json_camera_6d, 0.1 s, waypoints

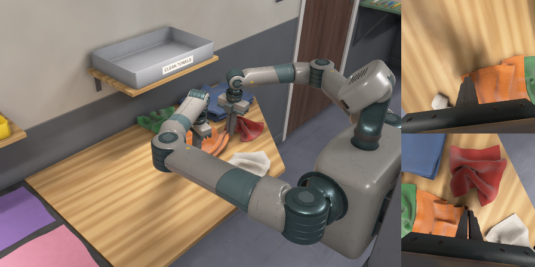R 130 -8 1733, -4 81 58, 82 36 -45, 4. L -16 84 1596, -3 80 60, -55 -51 66, 0. Base. Camera 1015, 0 -83 -56
{"right": {"position": [0.130, -0.008, 1.733], "rotation": [0.574, -0.459, 0.679, 0.818, 0.363, -0.446], "gripper": 0.004}, "left": {"position": [-0.016, 0.084, 1.596], "rotation": [-0.835, 0.309, -0.455, -0.550, -0.510, 0.661], "gripper": 0.000}, "base": [0.000, 0.000, 0.000]}

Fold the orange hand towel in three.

{"right": {"position": [0.130, -0.007, 1.733], "rotation": [0.572, -0.462, 0.678, 0.819, 0.361, -0.446], "gripper": 0.000}, "left": {"position": [-0.013, 0.089, 1.598], "rotation": [-0.820, 0.321, -0.473, -0.571, -0.514, 0.641], "gripper": 0.000}, "base": [0.000, 0.000, 0.000]}
